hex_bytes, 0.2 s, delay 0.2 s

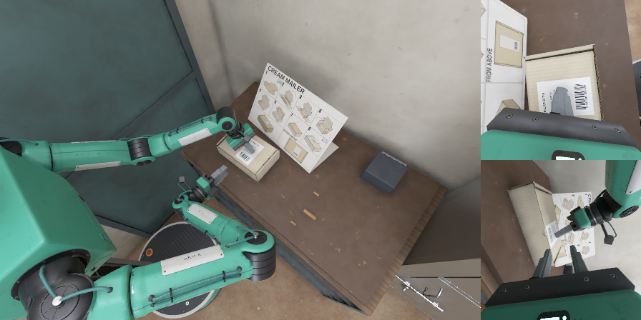R -186 852 386, 65 18 73, 12 -98 13, 37. L -75 890 497, 36 91 -17, -83 23 -51, 0. Base. Camera 1004, -12 88 45, 99 14 0

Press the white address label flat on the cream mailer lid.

7FD7FE7F5800800800A978308DD831800800800FFD800800800
